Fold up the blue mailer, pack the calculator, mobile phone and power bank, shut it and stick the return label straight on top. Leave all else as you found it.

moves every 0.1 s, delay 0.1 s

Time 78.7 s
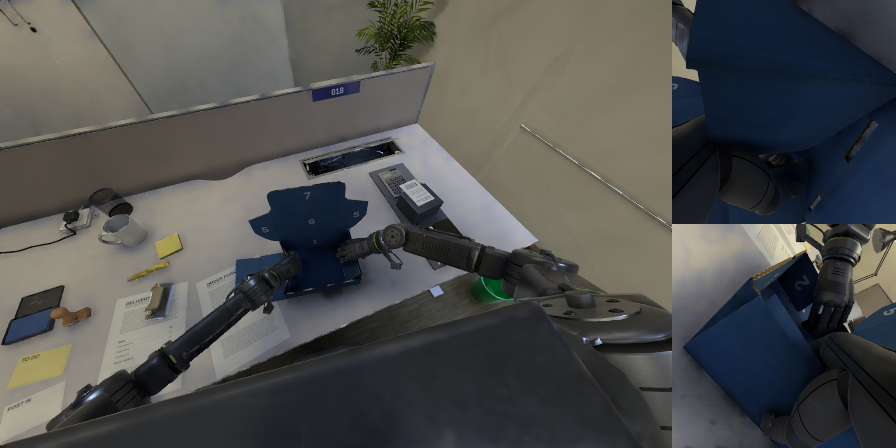C557 R511673329484595526403490478034t513523603i518570605m503569605r489566602l477564591e593601286 L461674325475573564407500464000t511467603i518457606m504458603r489459602l477458591e408616234

R501503500506501496500
R502503501t502520493r500495499
hold
hold
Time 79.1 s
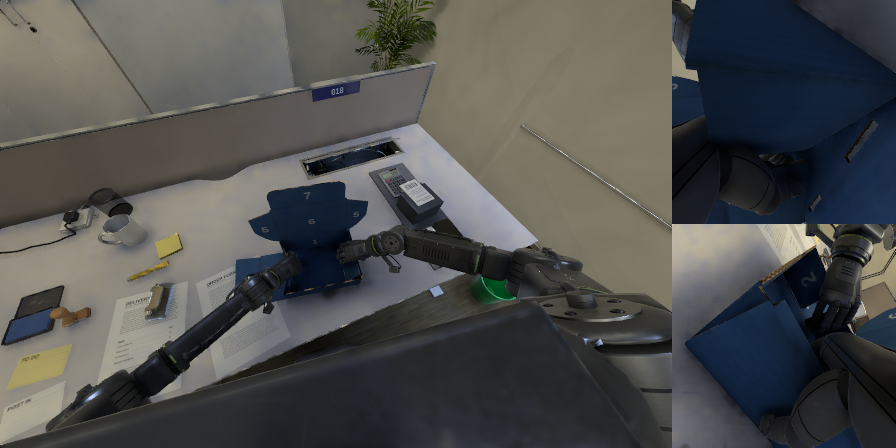C557 R511673328486594530403493478034t513522603i517569605m503568605r489564602l477564591e594600286 L461674325475573564407500464000t511467603i518457606m504458603r489459602l477458591e408616234

R503504502496500501500
R504504503491499504500
R504503503487498507500
R504503503486498509500
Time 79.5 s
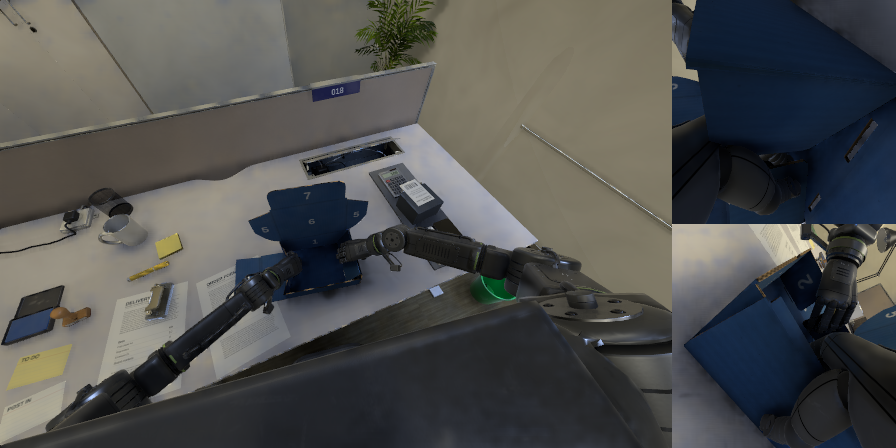C557 R511673329482596523403487477033t513523603i518569605m503568605r489565602l477564591e593600286 L461674325475573564407500464000t511467603i518457606m504458603r489459602l477458591e408616234

R504503503486499509500
R503503503487499509500
R502502502493500504500
R501502501500501499500
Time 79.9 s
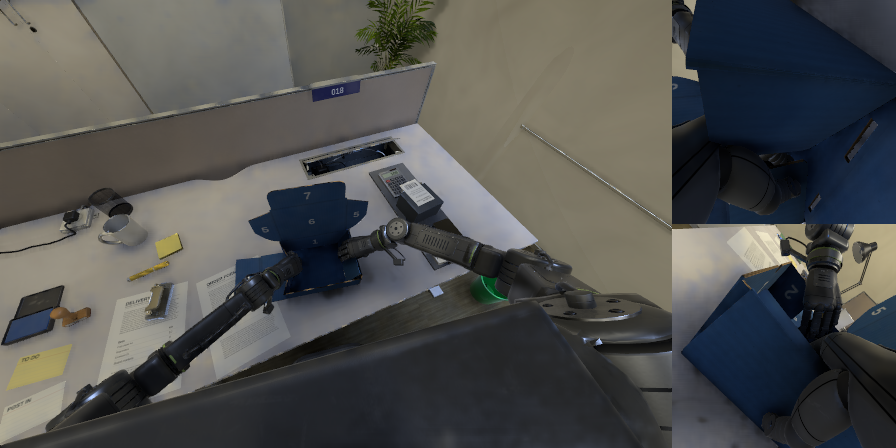C557 R512673329473596509406476478032t512524603i518569605m503569605r489567602l477564591e590603286 L461674325475573564407500464000t511467603i518457606m504458603r489459602l477458591e408616234

R500502500506502495500t503523492i499476496m501484497r500495499l500497500
R500503500508502493500
R500503499510502492500
R501503499511502492500t504524491m500486497r500495500l500497500
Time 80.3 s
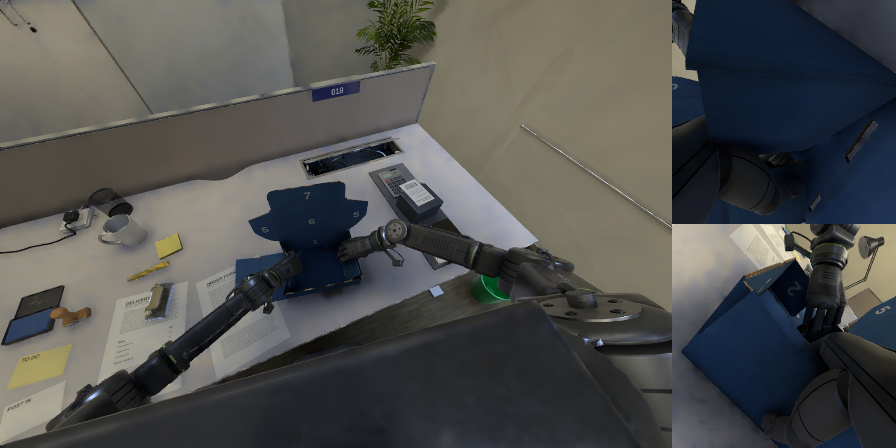C557 R511673329480596517404484478032t512523603i517568605m503567605r489565601l477562591e592601287 L461674325475573564407499464000t511467603i518457606m504458603r489459602l477458591e408616234

R501503499512501493500
R501503500512501493500
R501503500l500498500
hold
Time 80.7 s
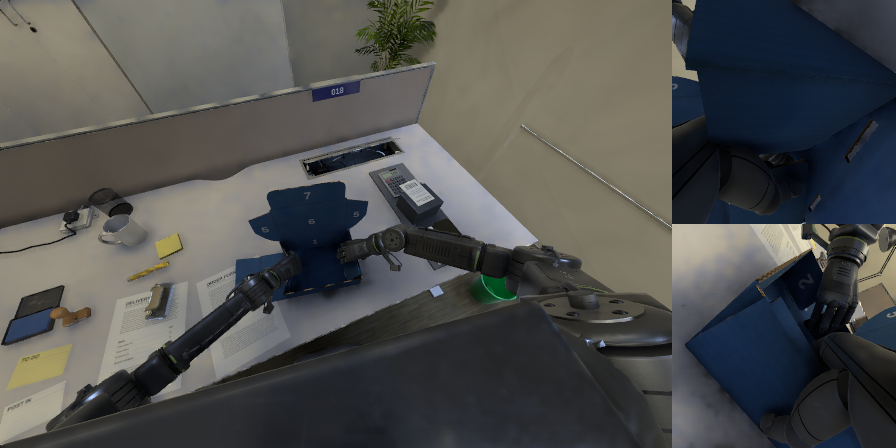C557 R511673329486595529403493477031t513523604i517567605m503566605r489563602l477559591e594599287 L461674325475573564407500464000t511467603i518457606m504458603r489459602l477458591e408616234

R502503501502501498500
hold
hold
hold
R502504502504501498500t502520493i500481497m501489498
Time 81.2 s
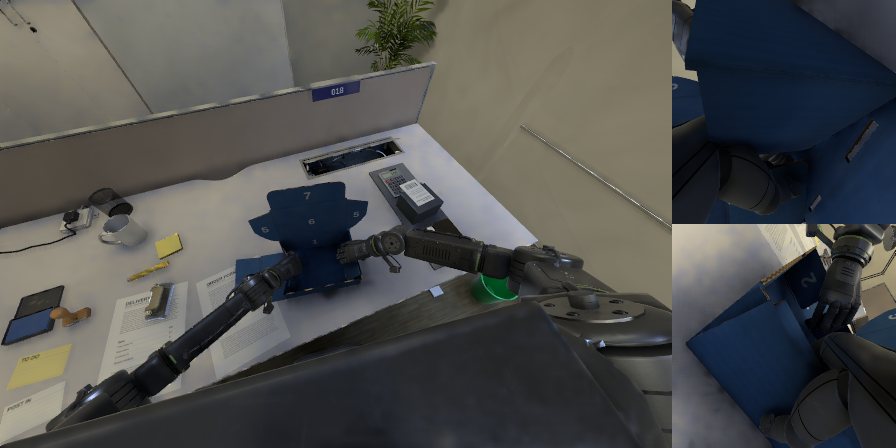C557 R511673328486594530403493478031t513523604i517567605m503566605r489563602l477558591e594599286 L461674325475573564407500464000t511467603i518457606m504458603r489460602l477458591e408616234

R501504502509501497500t501516495i501483497m501490498
R501505503512501496500t501514496i501485498m500491498r500498500
R501506503512501496500t500512496i500486498m500492498r500499500
R501509504509501497500t500512497i500488499
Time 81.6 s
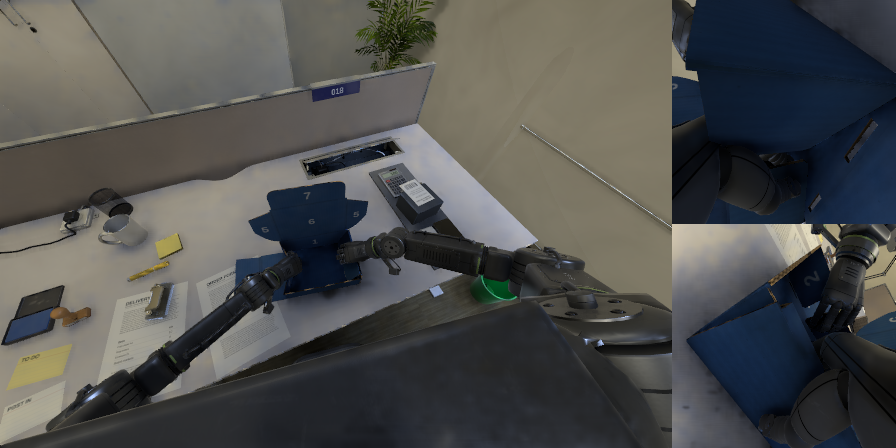C557 R511673329488591538403496477032t514521604i518567605m503565606r489562602l477558591e595600285 L461674325475573564407499464000t511467603i518457606m504458603r489459602l477458591e408616235

R502512504m500494499r501498500l500501500
R502514504t499511497i500488499
R502516504t500511497i499488499m500493499
R502518504t500510497
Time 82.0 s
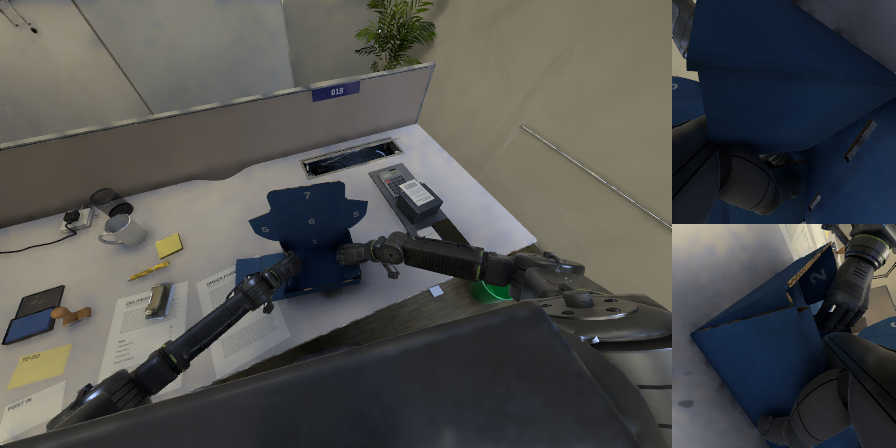C557 R510674329488589544403497478033t513520604i518567605m503565605r490561602l477559591e594601284 L461674325474572564407499464000t511467603i518457606m504458603r489459602l477458591e408616235

R503518504l500499500
R503517504
R503513504r500498500
Rr500498500
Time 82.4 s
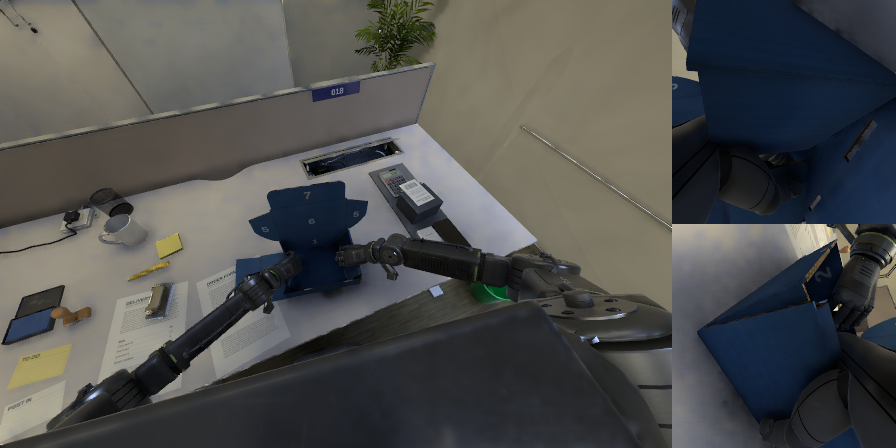C557 R510675329488589544403498477034t512520603i517566605m502566604r490563602l477558591e594602285 L461674325474573564407499464000t511467603i518457606m504458603r489459602l477458591e408616235

Rt502510498
hold
hold
R503514504
R503515504
R503517504
R503518504
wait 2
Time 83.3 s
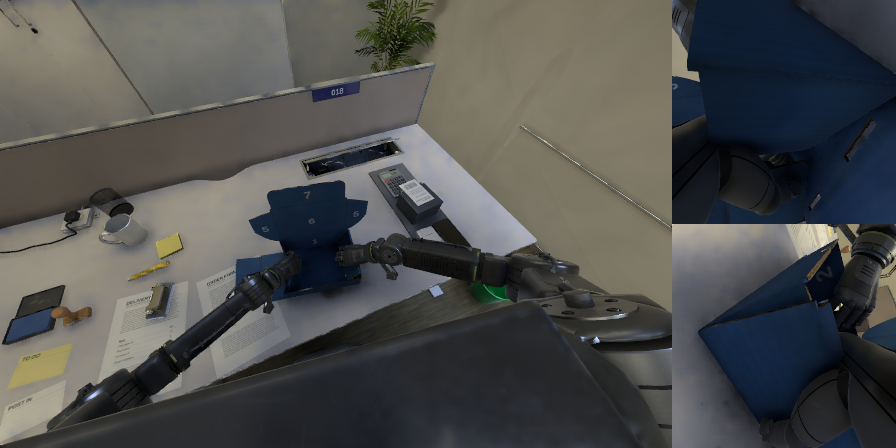C557 R510676330488589544403498477034t512520603i517565605m502566604r489563602l477558591e593602285 L461674326474572564407499463000t511467603i518457606m504458603r489459602l477458591e408616236

hold
R504514504495500500500t502519495i500486497m502490499
R505511504489499503500t504528490i500481495m502487498r500496500
R506508505485499505500i500480496e497491516 L496507501
R506504505483498507500t505528490 L496506501
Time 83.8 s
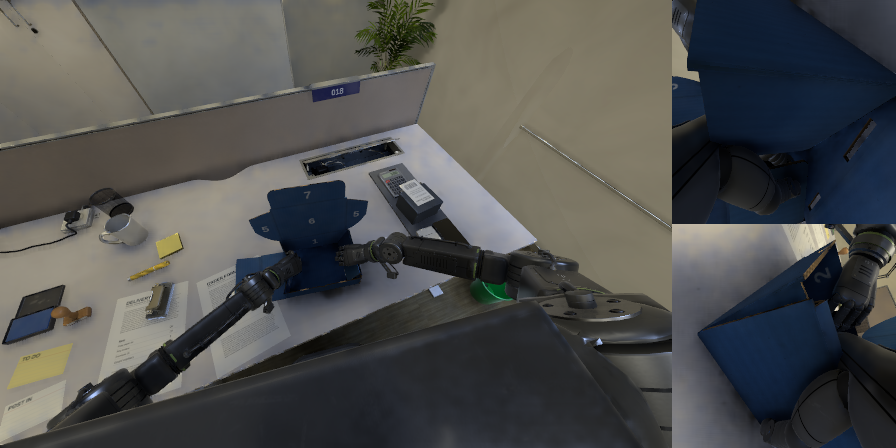C557 R511676330486591538403495477032t511520603i518564605m502566604r489563602l477558591e593600288 L461674326475573564407499464000t511467603i518457606m504458603r489459602l477458591e408616236

R506501504482498508500
R506499504481497509500
R505496503481497510500 L496506501
R505494502482498509500
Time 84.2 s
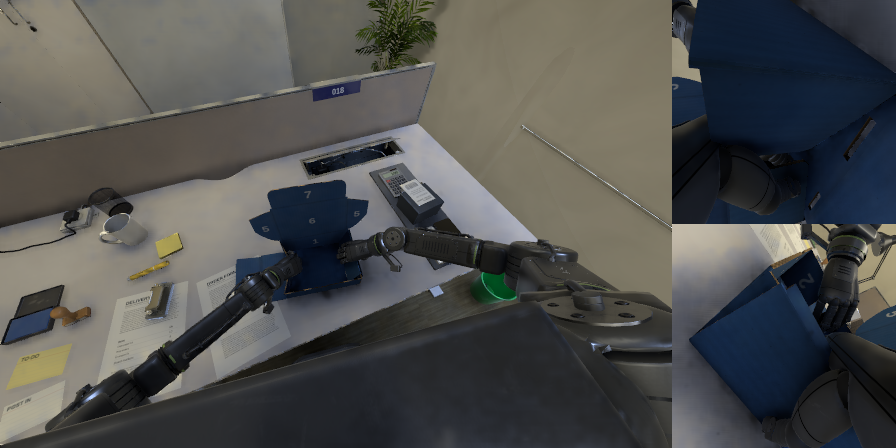C557 R511675329479596521404483477033t511522603i519568606m503567605r489565602l478560591e592599289 L461674325475572564407500464000t511467603i518457606m504458604r489459602l477458591e408616234

R504495501489500505500
R502496501498501500500
R501497500505502495500
R501498500508502493500
